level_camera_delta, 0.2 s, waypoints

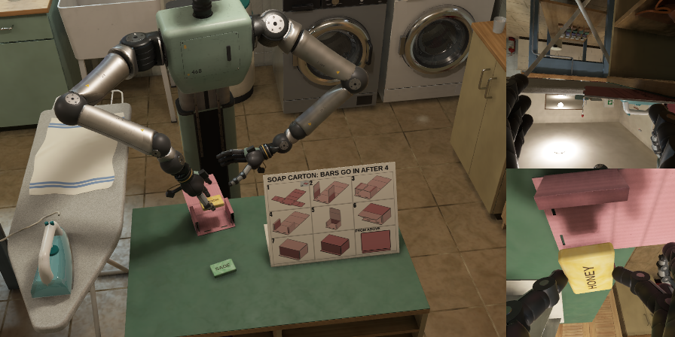R -209 1459 1524, 41 90 18, -31 -5 95, 45, tips 0 -32 145, 23 78 145, 0 30 147, -23 78 145. L -162 1555 1781, -91 31 -29, 30 0 -95, 122, tips 0 71 145, 23 -69 147, 0 -69 147, -23 -69 146. Base. Camera 1561, -3 66 75, 100 4 0

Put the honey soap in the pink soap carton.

R496538499500500500486t500512497i500501500m500482496r500500500 L501500501500500500501t500501499i500500500m500500500r500500500 B500500500
